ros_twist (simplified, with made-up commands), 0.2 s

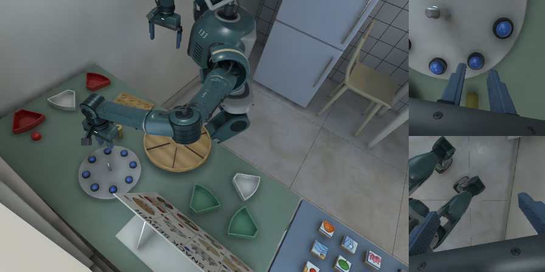R 262 -38 241, 0 2 -100, 90 -44 -1, 110. L 474 377 64, 0 -1 -100, 87 -50 0, 31. Base. Camera 266 925 870, -16 -58 -79, -99 8 14

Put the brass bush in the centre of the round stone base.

right_twist: {linear: {x: 0.000, y: 0.000, z: 0.000}, angular: {x: 0.00, y: 0.00, z: 0.00}}
right_gripper: {position: 0.110}
left_twist: {linear: {x: 0.001, y: -0.159, z: 0.143}, angular: {x: 0.00, y: 0.00, z: 0.00}}
left_gripper: {position: 0.042}
cmd_vel: {linear: {x: 0.000, y: 0.000}, angular: {z: 0.00}}
